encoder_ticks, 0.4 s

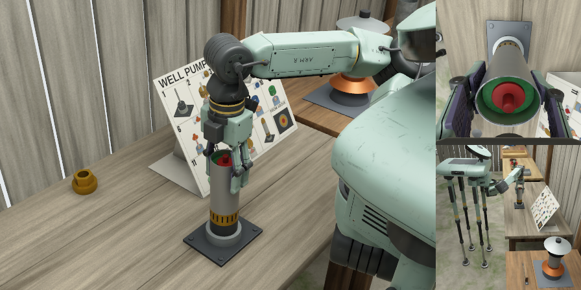R joints 66 116 -59 128 -51 95 151, 522 53 171, 0 0 -100, 99 17 0, 59. Torso joints 571. Base. Camera -32 554 740, 63 -54 -56, -65 -76 2
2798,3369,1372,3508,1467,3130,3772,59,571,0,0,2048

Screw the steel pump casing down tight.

2802,3373,1371,3508,1470,3126,3786,74,571,0,0,2048
